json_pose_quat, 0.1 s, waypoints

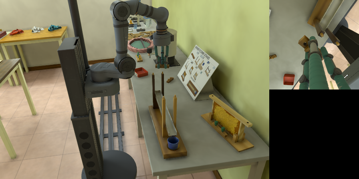R 430 -9 319, 1 0 -100, -29 -96 -1, 33. Base. Camera 169 -1244 865, 6 87 -49, 99 -10 -7
{"arm": {"position": [0.430, -0.009, 0.319], "rotation": [0.002, -0.989, 0.148, -0.005], "gripper": 0.033}, "base": [0.000, 0.000, 0.000]}

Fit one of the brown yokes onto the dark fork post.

{"arm": {"position": [0.398, -0.046, 0.329], "rotation": [0.001, -1.000, 0.015, -0.002], "gripper": 0.025}}
